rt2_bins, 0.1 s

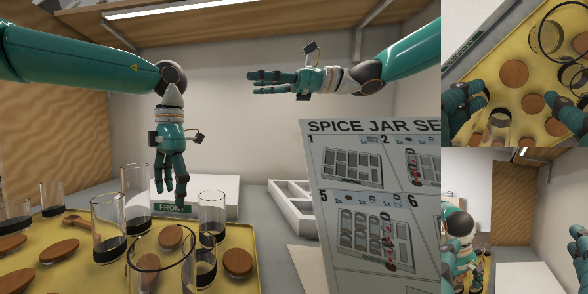R 571 -164 376, 43 90 7, 89 -43 13, 126, tips 0 -75 146, 12 74 147, -12 74 147. L 512 48 114, 2 1 -100, -87 -50 -2, 72, tips 0 45 146, 12 -44 146, -12 -44 146. Base. Camera 188 -13 237, 99 -14 -8, -14 -99 0

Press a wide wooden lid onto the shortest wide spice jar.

0 128 128 128 128 128 128 0 128 128 128 128 128 128 128 128 128 128 128 112 128 128 128 109 128 128 128 128 128 128 128 128 128 128 128 128
